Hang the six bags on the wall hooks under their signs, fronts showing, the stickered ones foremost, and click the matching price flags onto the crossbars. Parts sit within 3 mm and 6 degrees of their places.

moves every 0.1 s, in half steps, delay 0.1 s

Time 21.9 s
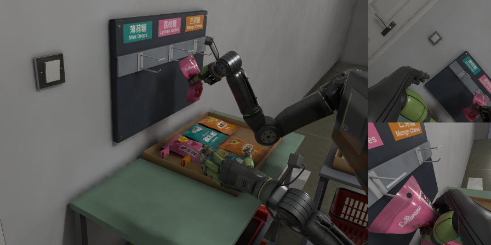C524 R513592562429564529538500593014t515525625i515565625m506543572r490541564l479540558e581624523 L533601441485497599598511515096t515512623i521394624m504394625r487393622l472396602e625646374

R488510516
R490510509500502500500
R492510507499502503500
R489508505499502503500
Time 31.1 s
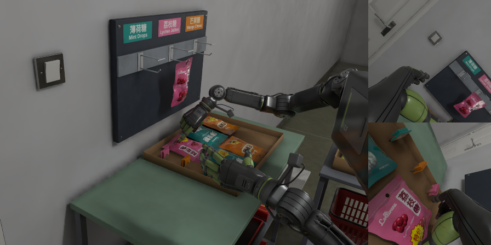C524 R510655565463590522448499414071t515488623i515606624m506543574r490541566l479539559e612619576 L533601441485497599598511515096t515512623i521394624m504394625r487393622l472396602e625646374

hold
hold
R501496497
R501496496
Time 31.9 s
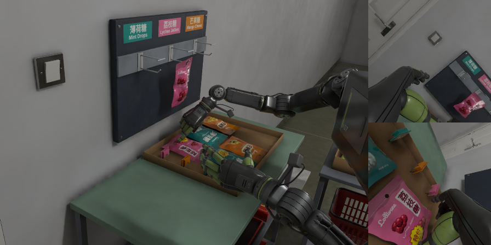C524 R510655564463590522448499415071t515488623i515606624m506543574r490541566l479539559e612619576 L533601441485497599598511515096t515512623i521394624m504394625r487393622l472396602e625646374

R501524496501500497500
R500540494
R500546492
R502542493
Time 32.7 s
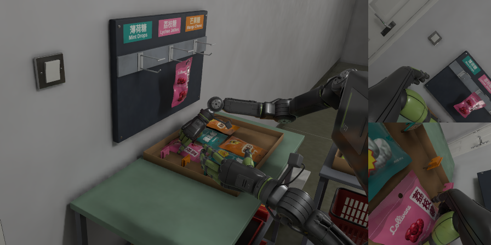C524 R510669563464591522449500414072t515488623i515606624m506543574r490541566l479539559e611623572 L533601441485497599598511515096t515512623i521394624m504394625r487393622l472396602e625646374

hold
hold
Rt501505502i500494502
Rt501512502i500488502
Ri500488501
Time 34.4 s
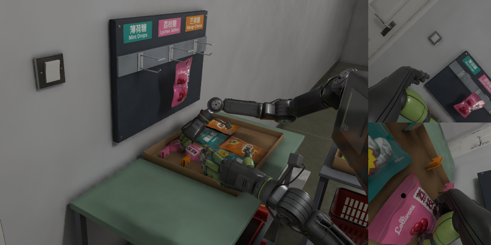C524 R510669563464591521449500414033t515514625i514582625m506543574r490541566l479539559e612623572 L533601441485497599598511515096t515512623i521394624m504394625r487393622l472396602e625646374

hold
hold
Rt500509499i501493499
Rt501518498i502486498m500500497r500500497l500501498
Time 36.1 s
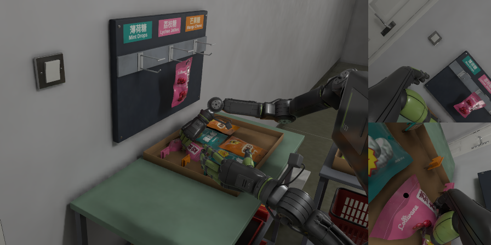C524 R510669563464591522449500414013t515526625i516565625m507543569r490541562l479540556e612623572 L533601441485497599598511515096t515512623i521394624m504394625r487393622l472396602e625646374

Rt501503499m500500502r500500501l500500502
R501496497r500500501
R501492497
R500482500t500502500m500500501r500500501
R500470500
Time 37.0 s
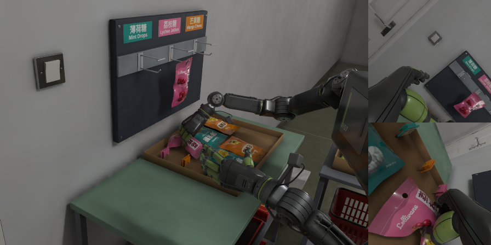C524 R510661563464591522449500414013t515527625i516567625m507543571r490541564l478540558e611621574 L533601441485497599598511515096t515512623i521394624m504394625r487393622l472396602e625646374

R502470499
R502478499
R501488497
hold
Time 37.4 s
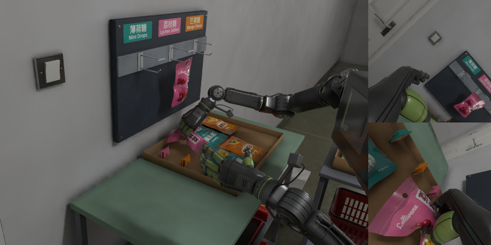C524 R510655563464591522449500414013t515527625i516567625m507543571r490541564l479539558e611619576 L533601441485497599598511515096t515512623i521394624m504394625r487393622l472396602e625646374

hold
hold
hold
R508482491498502501500
R514468483499506503500
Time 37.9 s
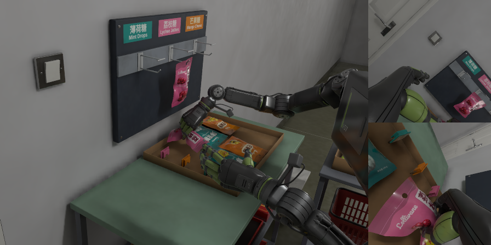C524 R510655563464591522449500414013t515527625i516567625m507543571r490541564l479539558e611619576 L533601441485497599598511515096t515512623i521394624m504394625r487393622l472396602e625646374

R520462469497516503500
R524464455497526503500
R526470448499532503500
R528480447500536500500
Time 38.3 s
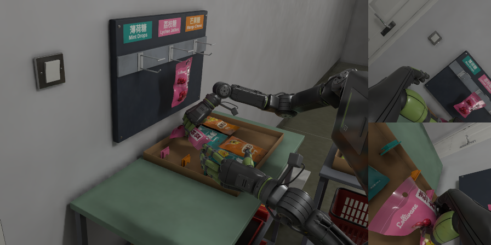C524 R514648557465591524439498421013t515527625i516567625m507543571r490541564l479539558e615619577 L533601441485497599598511515096t515512623i521394624m504394625r487393622l472396602e625646374

R532488448503540501500
R534488449503542503500
R532480456499542509500
R527468464497540516500
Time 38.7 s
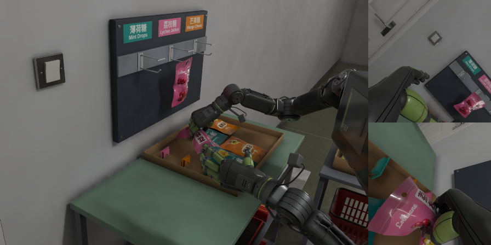C524 R521645546473590534419498441013t515527625i516567625m507543571r490541564l479539558e617623575 L533601441485497599598511515096t515512623i521394624m504394625r487393622l472396602e625646374

R522458470494540521500
R523450472491538526500
R521444468489538531500
R523440468488542535500
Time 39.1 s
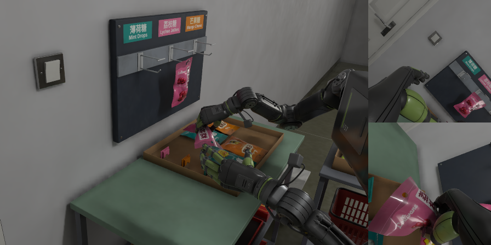C524 R526635539469587538406479472013t515527625i516567625m507543571r490541564l479539558e618632567 L533601441485497599598511515096t515512623i521394624m504394625r487393622l472396602e625646374

R522438476483546541500
R519438488480550542500
R514436498476550543500
R509436501472550544500
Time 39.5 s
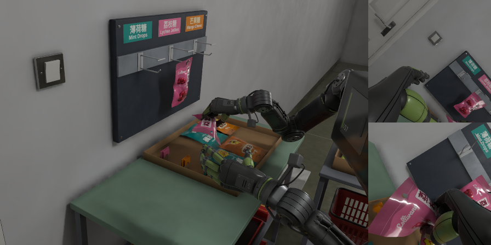C524 R530623535459583538412453506013t515527625i516567625m507543571r490541564l479539558e617639558 L533601441485497599598511515096t515512623i521394624m504394625r487393622l472396602e625646374

R508440504470548545500
R504446507470548545500
R501460516469550543500
R497470524469550541500
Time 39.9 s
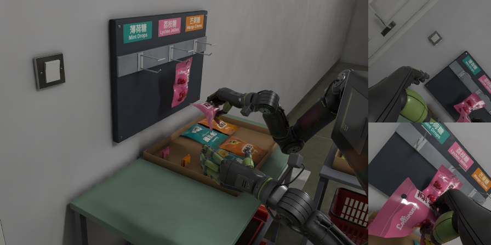C524 R531611536446576537441435548013t515526625i516567625m507543571r490541564l479539558e612644543 L533601441485497599598511515096t515512623i521394624m504394625r487393622l472396602e625646374

R492472528464548540500
R488470529461544542500
R482464531458542540500
R476458531453540538500e436464451
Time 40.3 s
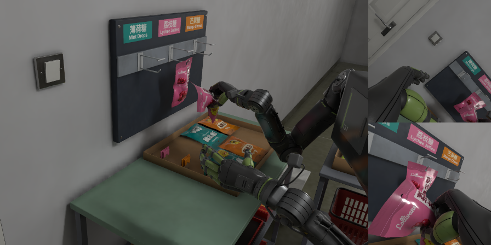C524 R528604542438568538484441579013t515526625i516567625m507543571r490541564l479539558e606644529 L533601441485497599598511515096t515512623i521394624m504394625r487393622l472396602e625646374

R470454532450538535500e426450458
R468454537449536533500e425440482
R467460542450534528500e427434495
R468466544454530521500e437434501
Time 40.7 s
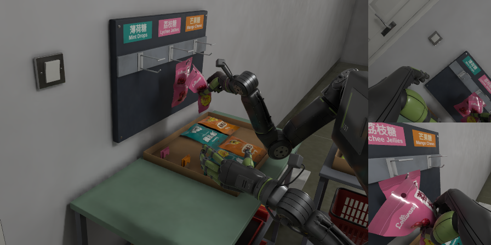C524 R521596549431564533522475594013t515526625i516567625m507543571r490541564l479539558e591634521 L533601440485497599598511515096t515512623i521394624m504394625r487393622l472396602e625646374

R473476536470520511500e457450503
R482484524489510504500
R493492513
hold
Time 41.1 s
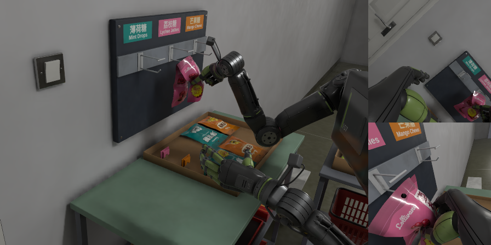C524 R514591556429565529538500592013t515526625i516567625m507543571r490541564l479539558e581623521 L533601441485497599598511515096t515512623i521394624m504394625r487393622l472396602e625646374

R503496501501500502500
hold
hold
hold
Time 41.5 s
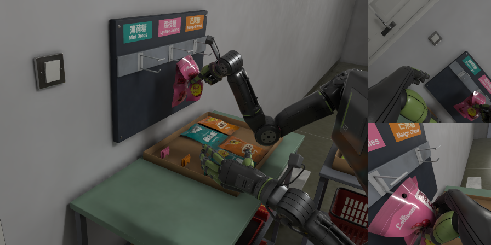C524 R514590557429564529539500592013t515526625i516567625m507543572r490541564l479539558e581623521 L533601441485497599598511515096t515512623i521394624m504394625r487393622l472396602e625646374

hold
R503498501
hold
R503498503
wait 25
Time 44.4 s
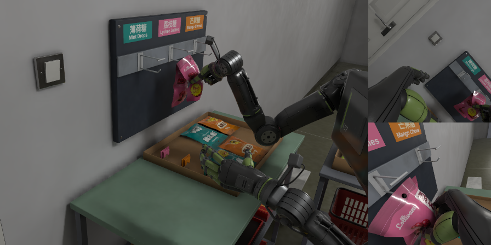C524 R514590557429564529538500592013t515526625i516567625m507543572r490541564l479539558e581623521 L533601441485497599598511515096t515512623i521394624m504394625r487393622l472396602e625646374

hold
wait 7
R505500511
R508502518
R505504524
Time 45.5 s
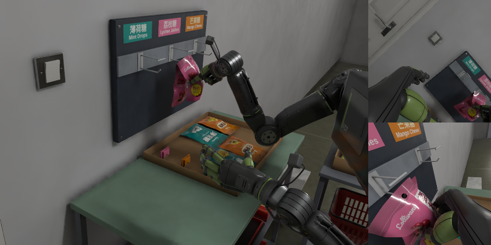C524 R514591558429564529538500592013t515527625i516567625m507543572r490541564l479539558e581623522 L533601441485497599598511515096t515512623i521394624m504394625r487393622l472396602e625646374

R500506521
R494510514
R490512509498502501500
R491510505
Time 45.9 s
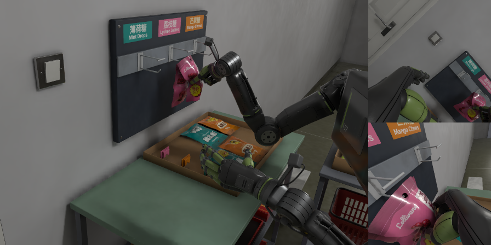C524 R514593562429564529539500592013t515527625i516567625m507543572r490541564l479539558e582624524 L533601441485497599598511515096t515512623i521394624m504394625r487393622l472396602e625646374

R491508505499502503500
R491510505499502503500
R489510505497502505500
R484508503496506508500
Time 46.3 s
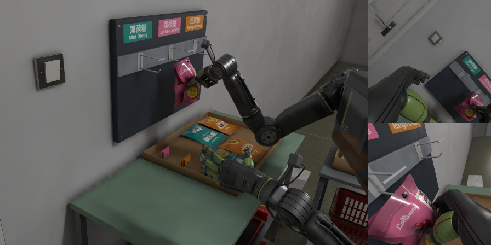C524 R511596563429564530540502592013t515527625i516567625m507543572r490541564l479539558e582624523 L533601441485497599598511515096t515512623i521394624m504394625r487393622l472396602e625646374

R480508502493510511500
R475506501492514513500
R475506501490514514500e488484502
R481504500491512511500e491486511
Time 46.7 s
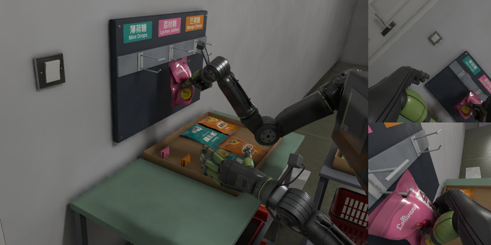C524 R505598564426559533548512587013t515527625i516567625m507543572r490541564l479539558e580622522 L533601441485497599598511515096t515512623i521394624m504394625r487393622l472396602e625646374

R488504502494508508500e495490510
R496500501497504505500e497496505
R500498500
hold
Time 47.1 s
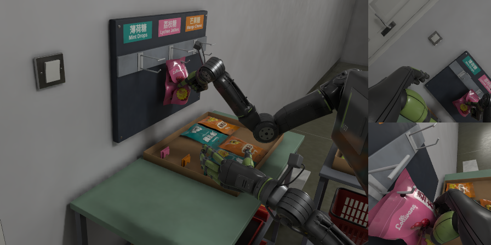C524 R503599564425557534551517584013t515527625i516567625m507543572r490541564l479539558e579621523 L533601441485497599598511515096t515512623i521394624m504394625r487393622l472396602e625646374

hold
hold
hold
hold
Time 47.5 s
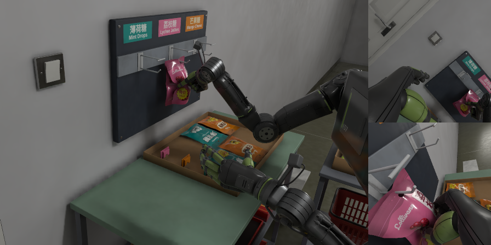C524 R502599564425557534551517584013t515527625i516567625m507543572r490541564l479539558e579621523 L533601441485497599598511515096t515512623i521394624m504394625r487393622l472396602e625646374

hold
hold
hold
R503498501
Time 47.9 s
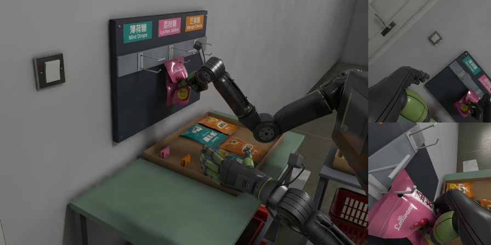C524 R502598564425557534551517584013t515527625i516567625m507543572r490541564l479539558e579621523 L533601441485497599598511515096t515512623i521394624m504394625r487393622l472396602e625646374

hold
hold
hold
hold
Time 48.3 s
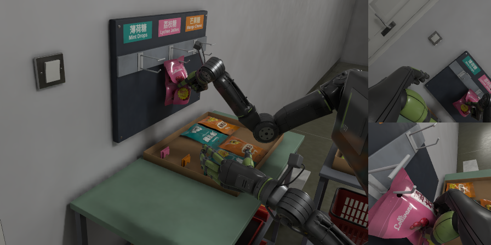C524 R502599564425557534551517585013t515527625i516567625m507543572r490541564l479539558e579621523 L533601441485497599598511515096t515512623i521394624m504394625r487393622l472396602e625646374

hold
hold
hold
hold
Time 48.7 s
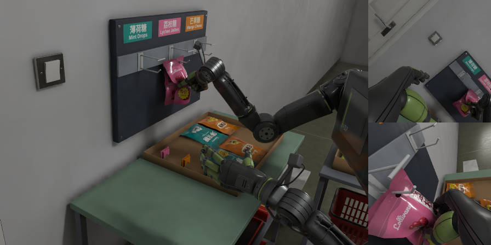C524 R502599564425557534551517584013t515527625i516567625m507543571r490541564l479539558e579621523 L533601441485497599598511515096t515512623i521394624m504394625r487393622l472396602e625646374

hold
hold
hold
hold
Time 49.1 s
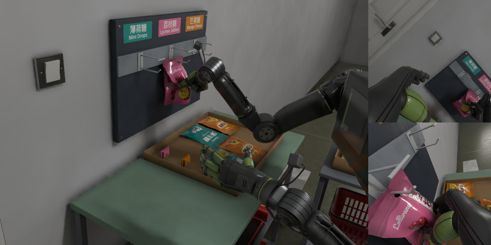C524 R502599564425557534551517584013t515527625i516567625m507543571r490541564l479539558e579621523 L533601441485497599598511515096t515512623i521394624m504394625r487393622l472396602e625646374

hold
hold
hold
hold
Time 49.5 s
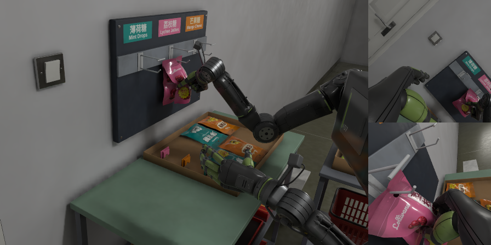C524 R502599564425557534551517584013t515527625i516567625m507543571r490541564l479539558e579621523 L533601441485497599598511515096t515512623i521394624m504394625r487393622l472396602e625646374

hold
hold
Rt500493501i499506502m500500501r500500501l500500501
Rt500476502i499524502m499500502
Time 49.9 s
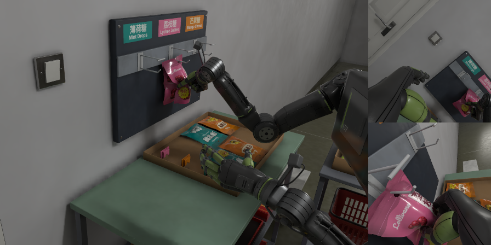C524 R502599564425557534551517584016t515525625i515569626m507543572r490541564l479539558e579621523 L533601441485497599598511515096t515512623i521394624m504394625r487393622l472396602e625646374

Rt500465499i500535499r500500502l500500502
Rt501470497i501529497m500500502l500500501
Rr500499501
Rt500493498
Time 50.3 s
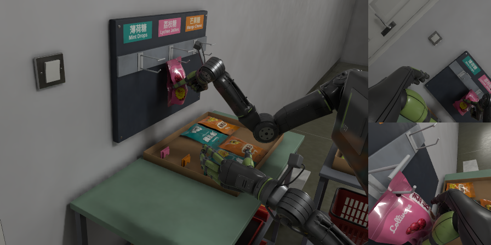C524 R502598564425557534551517585068t515490624i515604624m506543574r490541566l479539560e579621523 L533601441485497599598511515096t515512623i521394624m504394625r487393622l472396602e625646374

hold
hold
hold
hold
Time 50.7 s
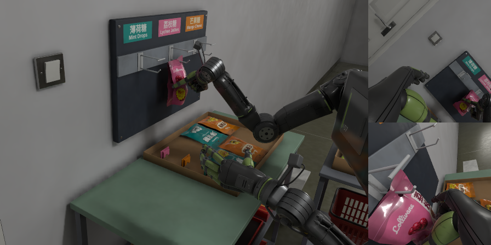C524 R502598564425557534551517585071t515488623i516605624m506543574r490540566l479539560e579621523 L533601441485497599598511515096t515512623i521394624m504394625r487393622l472396602e625646374

hold
hold
hold
R508498498
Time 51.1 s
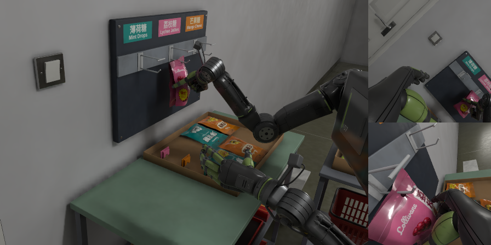C524 R502598564425557534551517585071t515488623i516605624m506543574r490540566l479539560e579621523 L533601441485497599598511515096t515512623i521394624m504394625r487393622l472396602e625646374

R515498493
R522498489
R529500485
R541502477
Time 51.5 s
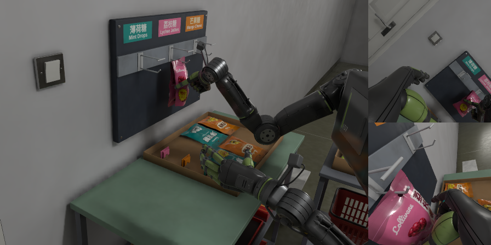C524 R506598562425557534551517585071t515488623i516605624m506543574r490540566l479539560e580622522 L533601441485497599598511515096t515512623i521394624m504394625r487393622l472396602e625646374

R550504472503498497500
R552512478510484491500
R553522488518470484500
R556534504523458474500e566556549
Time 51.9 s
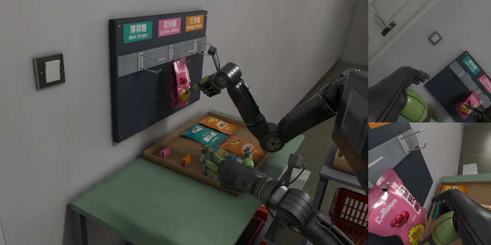C524 R518602556425559529541507591071t515488623i516605624m506543574r490540566l479539560e589632522 L533601440485497599598511515096t515512623i521394624m504394625r487393622l472396602e625646374

R555542516525450467500e573552565
R551544524522446464500e574542569
R548542525520444462500e570530568
R541536525516440464500e563518568
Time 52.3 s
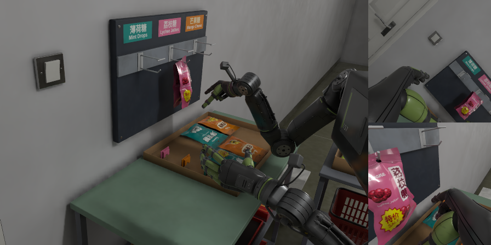C524 R529612560434574512501484599071t515488623i516605624m506543574r490540566l479539560e605642537 L533601441485497599598511515096t515512623i521394624m504394625r487393622l472396602e625646374

R538532522512438465500e559508568
R534530523511438467500e555500569
R529530526511438469500
R528536535514436471500
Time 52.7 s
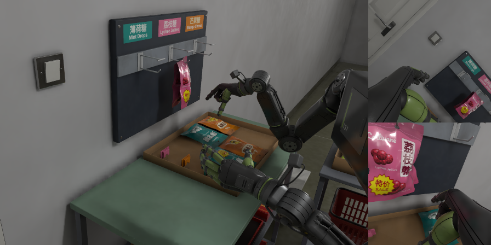C524 R537620564453588494452480585071t515488623i516605624m506543574r490540566l479539560e618642552 L533601441485497599598511515096t515512623i521394624m504394625r487393622l472396602e625646374

R528538544519436473500
R526538542521436479500
R521536540522436483500
R514536539522434483500
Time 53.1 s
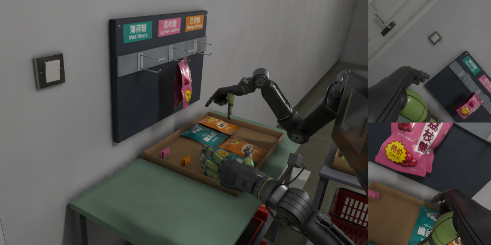C524 R543629573474596491415481549071t515488623i516605624m506543574r490540566l479539560e632638565 L533601441485497599598511515096t515512623i521394624m504394625r487393622l472396602e625646374

R508536539522434483500
R506536538522436485500
R503536535526436488500
R496534528528434495500
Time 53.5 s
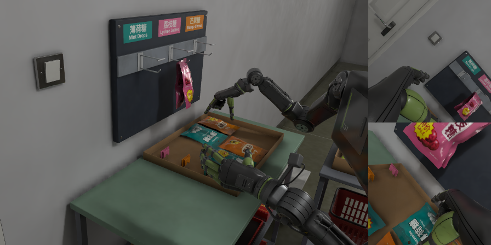C524 R544638582488599500401488499071t515488623i516605624m506543574r490540566l479539560e638630576 L533601441485497599598511515096t515512623i521394624m504394625r487393622l472396602e625646374

R488528523528436504500
R479524519528438510500
R470520518527438513500
R470520518528438514500e472488505
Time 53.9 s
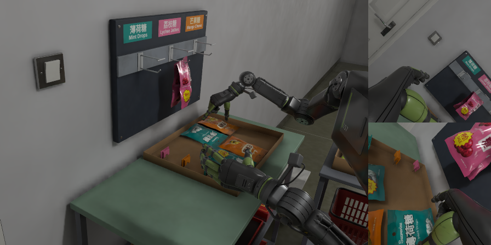C524 R539644588479597513414488451071t515488623i516605624m506543574r490540566l479539560e636625580 L533601441485497599598511515096t515512623i521394624m504394625r487393622l472396602e625646374

R471524520529440514500e469490501
R472532524530446509500e463488501
R475536529529454506500
R482534522520468502500
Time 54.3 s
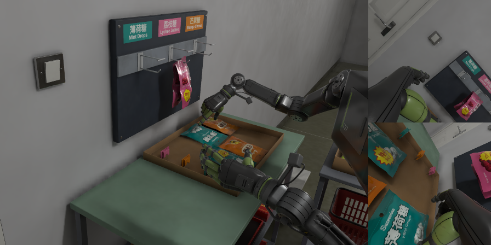C524 R533650593466592521438495422071t515488623i516605624m506543574r490540566l479539560e630623580 L533601441485497599598511515096t515512623i521394624m504394625r487393622l472396602e625646374

R488526514508484500500
R494512506
R500502500
hold
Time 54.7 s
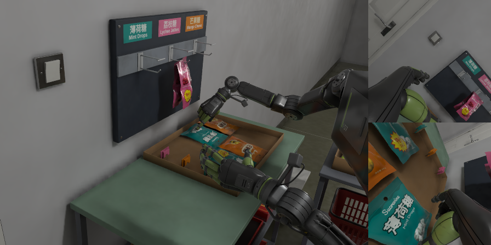C524 R530655596464591522447500415071t515488623i516605624m506543574r490540566l479539560e625621580 L533601441485497599598511515096t515512623i521394624m504394625r487393622l472396602e625646374

hold
hold
hold
R499496498
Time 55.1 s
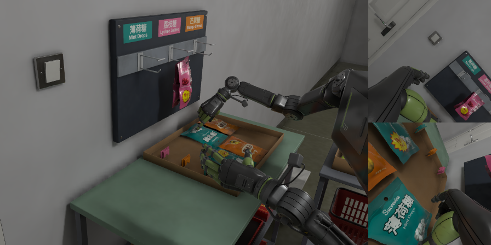C524 R530655596464591522447500415071t515488623i516605624m506543574r490540566l479539560e625621580 L533601441485497599598511515096t515512623i521394624m504394625r487393622l472396602e625646374

hold
R501496496
hold
hold
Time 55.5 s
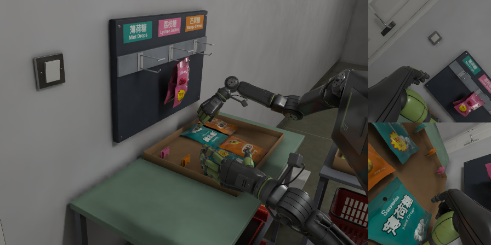C524 R529655595464591522447500415071t515488623i516605624m506543574r490540566l479539560e624621580 L533601441485497599598511515096t515512623i521394624m504394625r487393622l472396602e625646374

hold
hold
hold
hold
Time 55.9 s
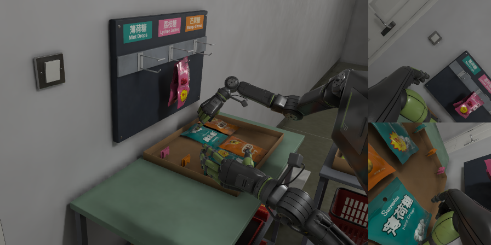C524 R529655595464591522447500415071t515488623i516605624m506543574r490540566l479539560e624621580 L533601441485497599598511515096t515512623i521394624m504394625r487393622l472396602e625646374

R502510499
R502526499
R502542499
R500548500
